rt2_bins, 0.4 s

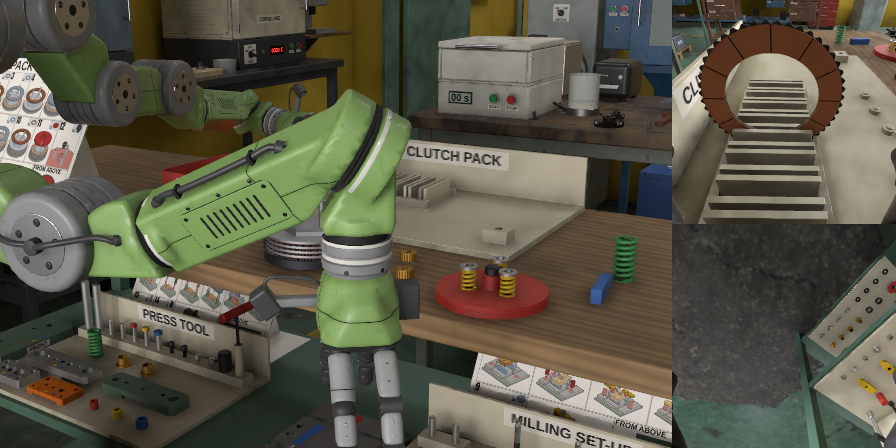R 451 -382 921, 0 0 -100, 1 100 0, 126, tips 18 -89 137, 18 89 137, -18 89 137, -18 -89 137. L 544 546 1000, 75 -64 -18, -65 -76 0, 126, tips 19 89 137, 18 -89 137, -18 -89 137, -18 89 137. Base. Camera 369 -1048 1302, 9 96 -28, 99 -10 -2

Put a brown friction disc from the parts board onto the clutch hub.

0 128 128 128 128 128 128 0 128 128 128 128 128 128 128 128 128 128 128 128 129 128 128 128 128 128 0 128 128 128 128 128 128 128 128 128 128 128 128 128 128 128
